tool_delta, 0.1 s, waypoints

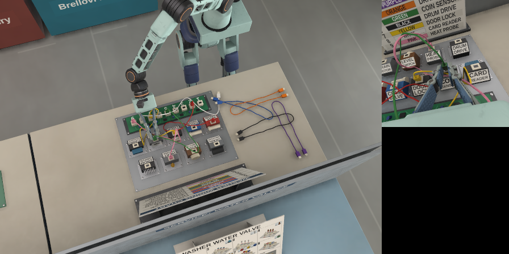R -121 1465 542, 26 62 -74, -94 0 -33, 15. Base. Camera 1550, 3 93 37, 100 -3 0

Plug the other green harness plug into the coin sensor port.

R495501502500500500485 B500499500
